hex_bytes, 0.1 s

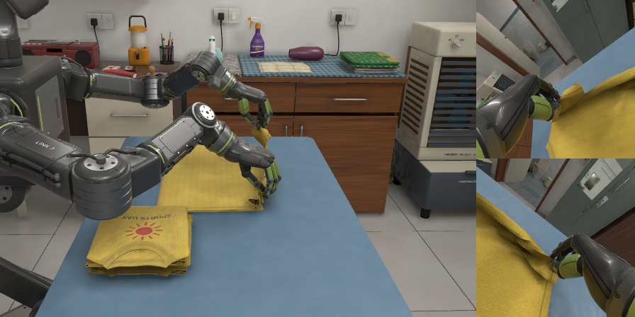R 64 476 995, 22 98 2, 97 -22 6, 0, tips 18 48 121, 22 60 126, 5 56 125, -12 52 122, -27 54 109. L 64 419 1282, 23 97 2, -97 23 -5, 0, tips 17 -48 120, 22 -60 125, 5 -55 123, -12 -54 122, -28 -55 109. Base. Camera 517, 1 37 93, 100 -2 0

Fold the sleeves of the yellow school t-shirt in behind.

7FF7FA7F27E58047FFFFF8008008008008008008008008008008008008008008007FF81B7F780F7F880BFFF800800800800800800800800800800800800800800800800800800
